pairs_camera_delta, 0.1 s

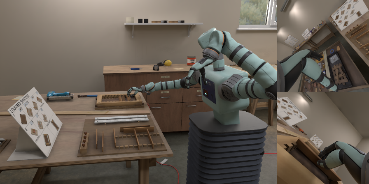R -76 32 1967, -66 74 10, -74 -63 -25, 1, tips 12 32 104, 21 45 106, 6 46 105. L 243 -33 979, 1 96 28, 89 -14 44, 81, tips 13 10 103, 18 -89 104, 3 -90 105. Base. Camera 1441, 0 -96 -28

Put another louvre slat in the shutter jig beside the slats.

R: position x=-8 y=+10 z=+2 grip=-1 thumb thumb_x=+1 thumb_y=+12 thumb_z=-5 index index_x=-2 index_y=-7 index_z=-3 middle middle_x=+0 middle_y=-6 middle_z=-3 | L: position x=+0 y=+0 z=+0 | base forward=+0 left=+0 turn_left=+0.0
